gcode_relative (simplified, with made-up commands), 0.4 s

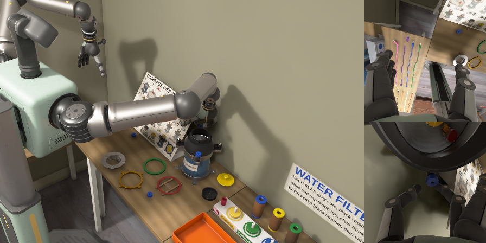R 679 -323 201, 24 21 -95, -61 79 2, 25, tips 0 -17 145, 23 103 129, 0 25 149, -23 103 129. L 477 237 348, 0 0 -100, 0 -100 0, 126, tips 0 76 145, 23 -74 147, 0 -74 147, -23 -74 147. Base. Camera -438 -1032 1201, 64 48 -60, 64 -76 7

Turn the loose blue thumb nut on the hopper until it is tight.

T1 G91 G1 X-27.6 Y20.1 Z0.1 A-0.3 B-0.1 C6.0 S8.8
T1 M100 (middle) 0.0 -2.5 -1.0
T2 G91 G1 X-0.6 Y-0.6 Z0.4
M100 (base) 0.6 0.1 0.0
